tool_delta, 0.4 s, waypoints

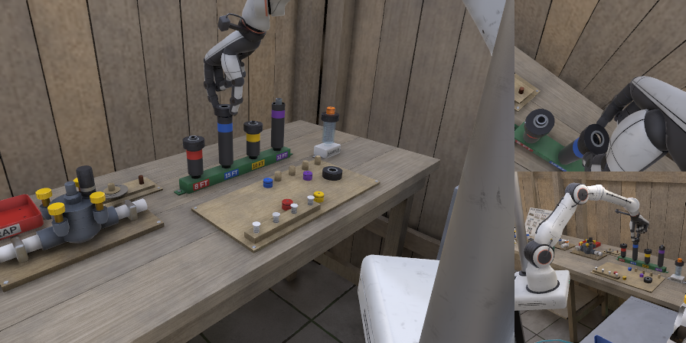R -83 234 937, 0 100 0, -69 0 72, 30, tips 22 32 176, 22 101 178, 9 64 89, -14 61 80, -31 60 72. Base. Camera 1218, 0 41 91, 100 -1 0

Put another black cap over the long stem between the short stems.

R500500509500500499484t499511498i501488498m500500500r500500500l501500501 B500500500
